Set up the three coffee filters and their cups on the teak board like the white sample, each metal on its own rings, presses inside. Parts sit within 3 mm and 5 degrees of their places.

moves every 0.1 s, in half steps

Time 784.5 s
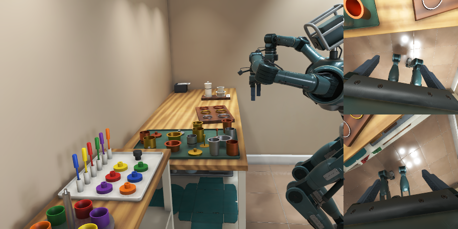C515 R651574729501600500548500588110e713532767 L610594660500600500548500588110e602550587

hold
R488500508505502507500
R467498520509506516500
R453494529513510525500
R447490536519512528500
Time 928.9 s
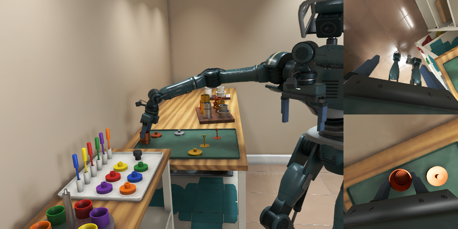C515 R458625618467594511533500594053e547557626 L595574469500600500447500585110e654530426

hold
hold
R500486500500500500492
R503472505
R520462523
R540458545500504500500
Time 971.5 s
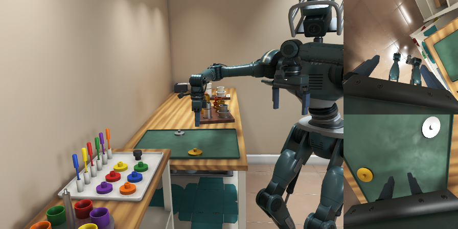C515 R525612608497600501514500599036e558558676 L602574512500600500447500585110e661530469

R482516390498486498500
R482518392498488498500
R483520394500488498500
R485520405500488498500
R487522418498488500500
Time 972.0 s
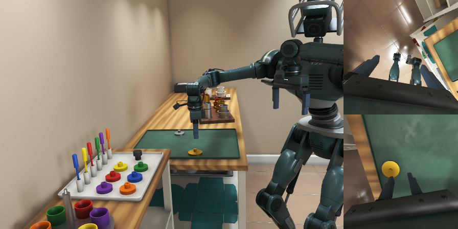C515 R520618577500600501501499600036e549561648 L602574512500600500447500585110e661530469

R490522443498492500500
R494520468
R497512487
hold
hold
hold
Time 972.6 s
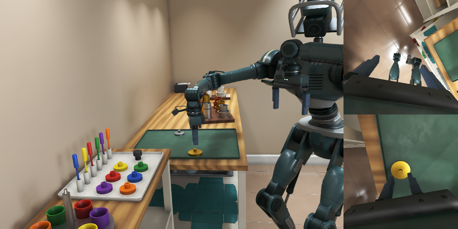C515 R519621571500600500498500600036e548563640 L602574512500600500447500585110e661530469

hold
R496510499
R494522501
R496534501
R500540500
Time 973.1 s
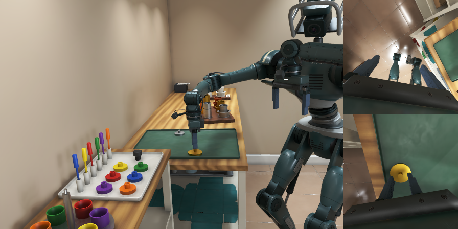C515 R518625571500600500498500600036e548565639 L602574512500600500447500585110e661530469

R500534498
R500524500
R500512500
R500504500
hold
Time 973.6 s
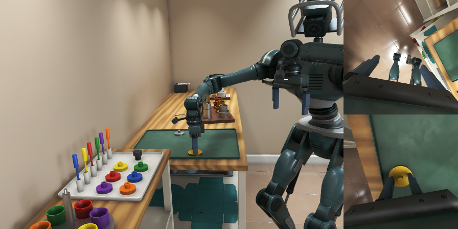C515 R518631571500600500498500600036e549567638 L602574512500600500447500585110e661530469

R500500500500498500464
hold
R500500500500500500500
hold
hold
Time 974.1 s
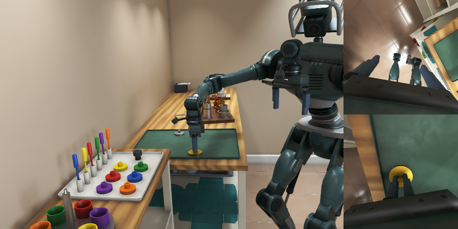C515 R518631571500600500498500600013e549567638 L602574512500600500447500585110e661530469

hold
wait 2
R500486500
R501472504
R506464530500502500500
R510464561500504500500
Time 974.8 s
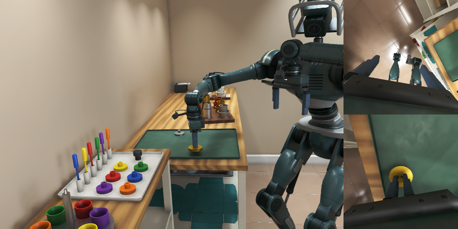C515 R519625575499600500499500600013e549565642 L602574512500600500447500585110e661530469

R512464588500506500500
R516466601500508498500
R518472608500510498500
R518474610500510500500
R518474608500508500500
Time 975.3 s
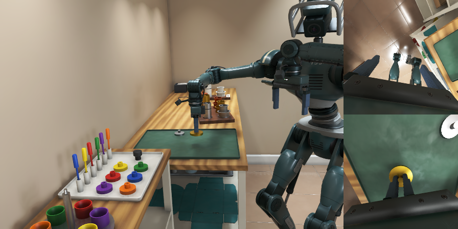C515 R523617603499600499507501600013e554560668 L602574512500600500447500585110e661530469

R518474610500508498500
R518476610500510498500
R518476610502510500500
R518476610502510500500
R518476610500510498500
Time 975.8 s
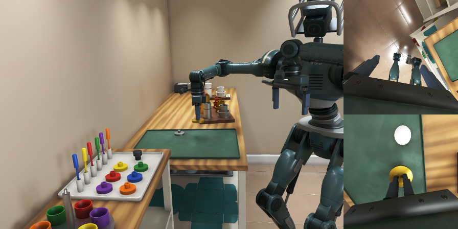C515 R528610633499600500516500599013e570554692 L602574512500600500447500585110e661530469

R516476608500508498500
R516474608500508500500
R518474610500510500500
R517474612502510500500
R516476610502510498500
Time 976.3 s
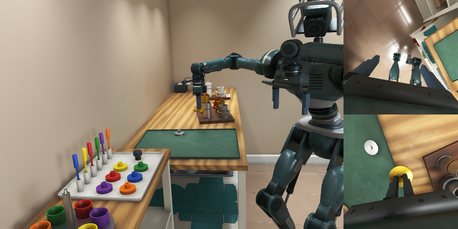C515 R532604660499600500523500597013e591547707 L602574512500600500447500585110e661530469

R518476610500510498500e568486527
R518476610500510500500e565492522
R518474610500510500500e560490517
R518476608502508500500e554494513
R518476610502508500500
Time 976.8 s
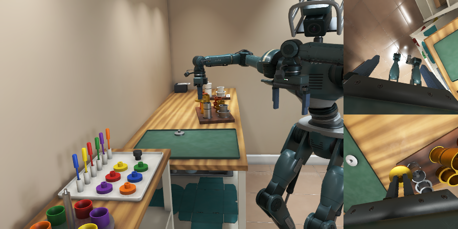C515 R537596693500600500532500595013e608544713 L602574512500600500447500585110e661530469

R516476608500510500500
R516476608500510500500
R516476599502508500500
R514478587502508500500
R509486563
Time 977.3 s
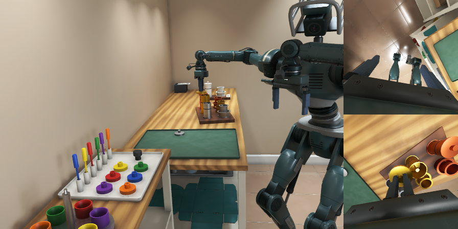C515 R541590720500600500540501592013e616542714 L602574512500600500447500585110e661530468

R506490540
R502494519
R501498506
hold
R498500498500502500500
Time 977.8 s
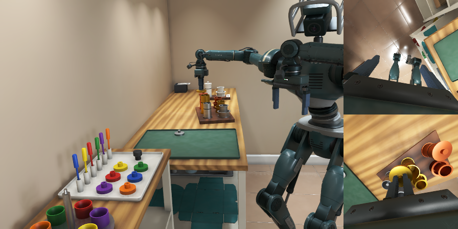C515 R542589723500600500540500591013e616542714 L602574512500600500447500585110e661530468

hold
hold
R510504510e506506501
R522508521e518504502
R531518529500498498500e526502501
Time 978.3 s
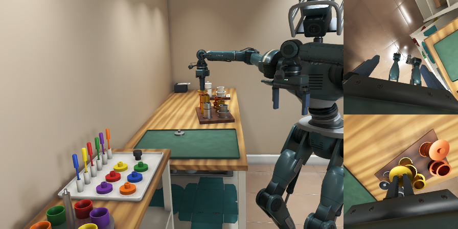C515 R545591726500600500541500591013e618542714 L602574512500600500447500585110e661530469

R531530529e526504501
R520532521e518508502
R507528508
R500522500
R500518498
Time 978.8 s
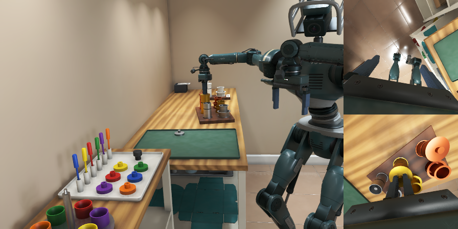C515 R548598729501600500540500592013e621544714 L602574512500600500447500585110e661530469

hold
hold
hold
R500500500500500500511
hold
hold
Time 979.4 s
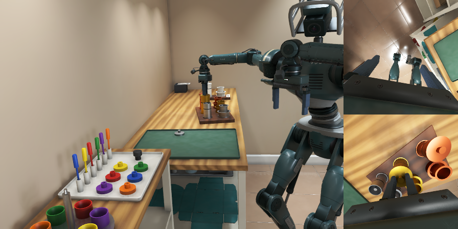C515 R548599729500600500540500592024e621544714 L602574512500600500447500585110e661530469

hold
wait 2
R500482500
R497464495
R485460474
R470468447
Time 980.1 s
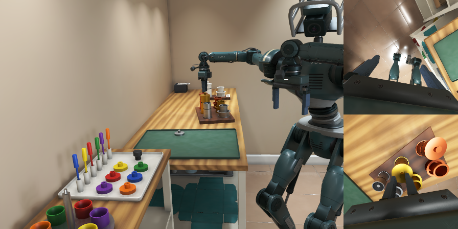C515 R547593727500600500540500592024e620542714 L602574512500600500447500585110e661530469

R459492424
R451514410500500500512e458510497
R450526408e454512494
R450530408e451510492
R450530406e441510488
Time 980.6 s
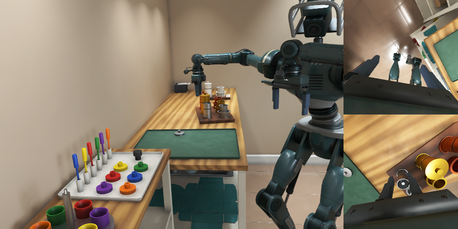C515 R536595707500600501540499592036e609544713 L602575512500600500447500585110e661531469

R448528405e438510485
R450532408e434518482
R450532408
R448530405
R450530408500502502500
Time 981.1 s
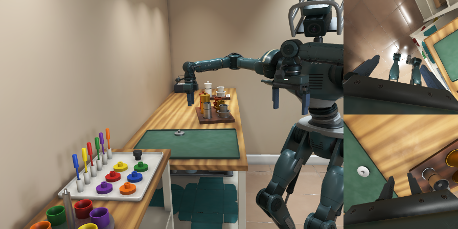C515 R521604679501600501540499592036e590548706 L602574512500600500447500585110e661530469

R451530410
R451532410
R451534410
R451534410
R456534419
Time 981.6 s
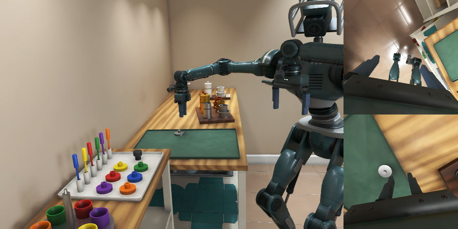C515 R508613654500600501541500591036e571554693 L602574512500600500447500585110e661530469

R463532431
R477528454
R487524475
R494512491
R496504497
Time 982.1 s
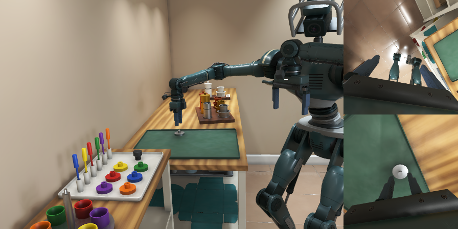C515 R502620643500600501541500591036e564558684 L602574512500600500447500585110e661530469

hold
hold
R502512498498500500500
R505524495
R505536497
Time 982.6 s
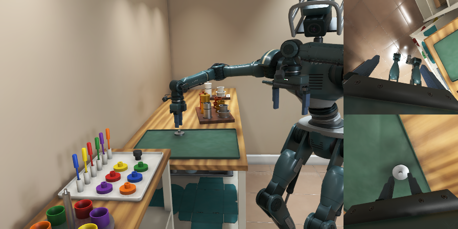C515 R502624642500600500541500591036e564558684 L602574512500600500447500585110e661530469

R502542498
R500536500
R500526500
R500514500
hold
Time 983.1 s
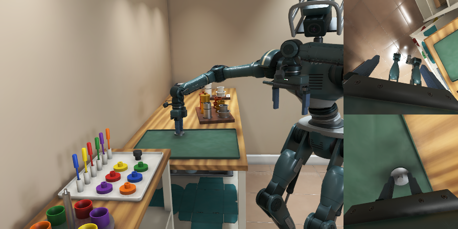C515 R503631642500600500541500591036e563561683 L602574512500600500447500585110e661530469

hold
R500500500500500500464
hold
hold
hold
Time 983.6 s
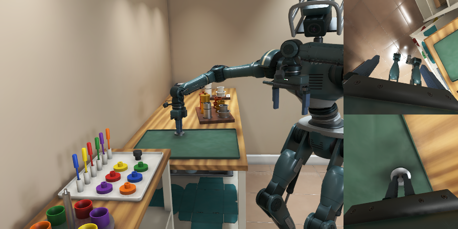C515 R503631642500600500541500591014e563561683 L602574512500600500447500585110e661530469

hold
hold
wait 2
R500486500
R502472502
R515462517
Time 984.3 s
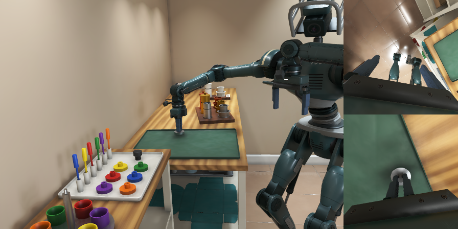C515 R503629642500600500541500591013e564560684 L602574512500600500447500585110e661530469

R529458537
R541456556
R552454566
R555456569500498498500
R557458571
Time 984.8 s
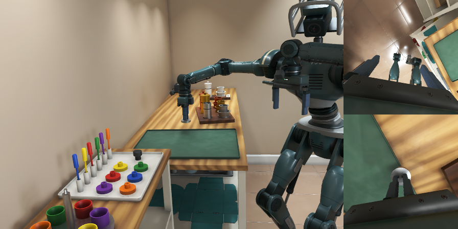C515 R514616657499600500540500591013e577552698 L602574512500600500447500585110e661530469

R557462571
R556460573
R558460574e576478538
R559460572e577486533
R557462571
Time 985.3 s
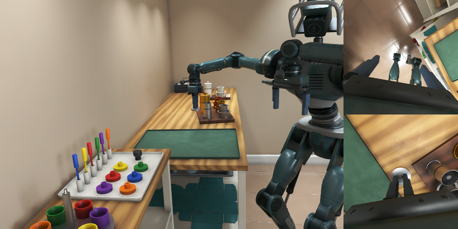C515 R528606675500600500540500592013e597546709 L602574512500600500447500585110e661530469

R555462571
R548466563
R542470554
R529480539
R517488524
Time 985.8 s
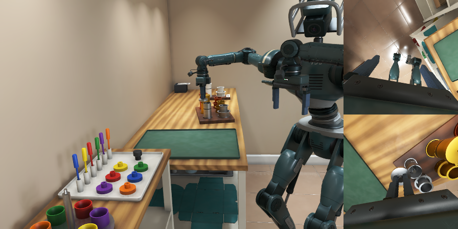C515 R542597692500600500540500592013e614541713 L602574512500600500447500585110e661530469

R508494510
R504498503
R500500500
hold
R500500502
R508502512e510506502
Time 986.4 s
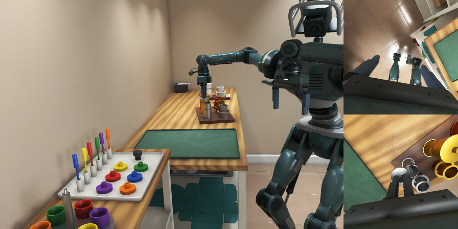C515 R543596694500600500540500592013e615541713 L602574512500600500447500585110e661530469

R516508522
R524520532
R526530534502502500500
R516532522
R505528507
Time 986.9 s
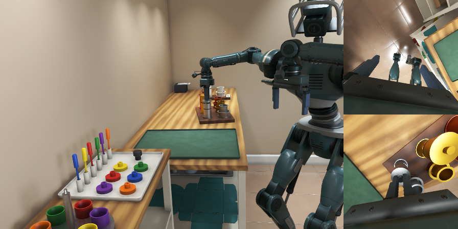C515 R548602701500600500541500591013e621541714 L602574512500600500447500585110e661530469

R500522500
R500516500
R500508500
hold
hold
R500502500500500500511
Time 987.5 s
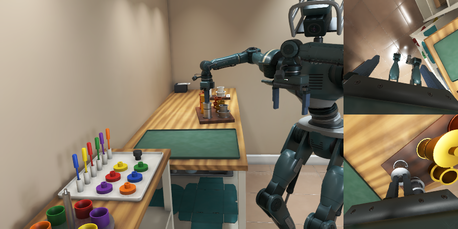C515 R548605701500600500541500591013e621541714 L602574512500600500447500585110e661530469

hold
hold
hold
R500486500
R500462500
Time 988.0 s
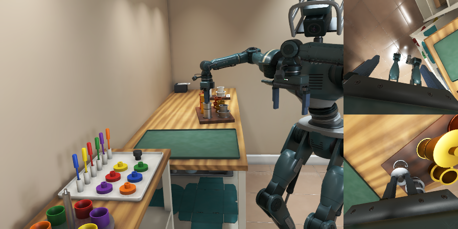C515 R548604701500600500541500591024e621541714 L602574512500600500447500585110e661530469

R509444504500500500540e512502501
R525436516500500500540
R541430527500500500540
R553432531500500500540
R556434534500498500540
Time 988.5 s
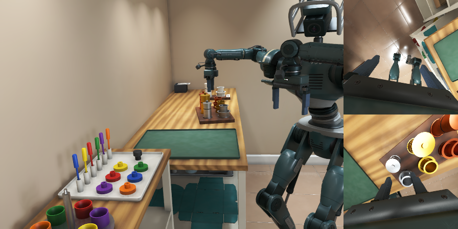C515 R556587706500600500541500591055e630539714 L602574512500600500447500585110e661530469

R558436537498500500540
R554442534498500500540
R547450528500500500537e532496492
R534460522
R523472515
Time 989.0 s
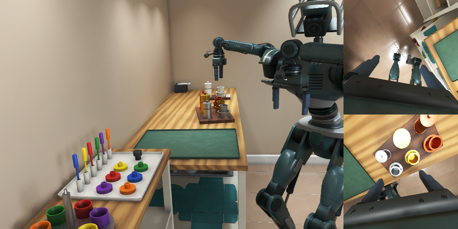C515 R568573713499600500541501591095e642537711 L602575512500600500447500585110e661530469

R512486509
hold
hold
hold
R500500500
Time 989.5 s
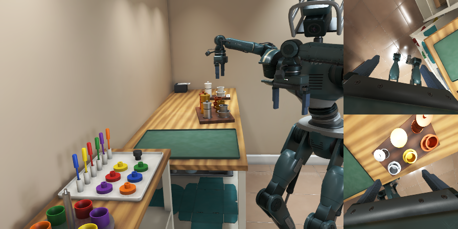C515 R571570715499600500541501591110e643537711 L602574512500600500447500585110e661530469

hold
hold
hold
hold
hold
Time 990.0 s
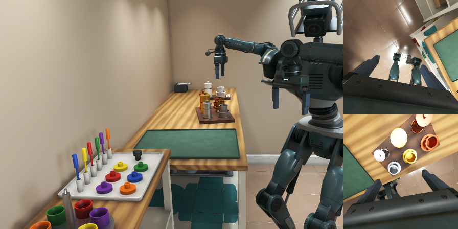C515 R571570715499600500541501591110e643537711 L602574512500600500447500585110e661530469

done
